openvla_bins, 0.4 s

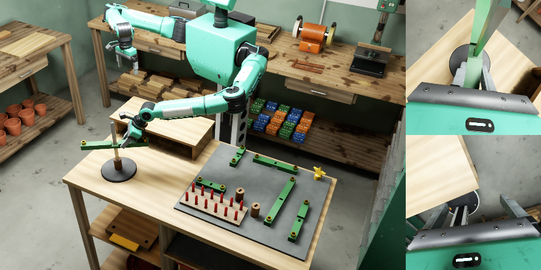R -387 -345 2029, -2 78 62, -77 -41 49, 110. L -360 37 1784, -60 66 45, -12 -63 77, 30. Base. Camera 1319, 2 -78 -62

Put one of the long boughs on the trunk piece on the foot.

128 128 128 128 128 128 255 127 161 155 128 128 128 0 128 128 128
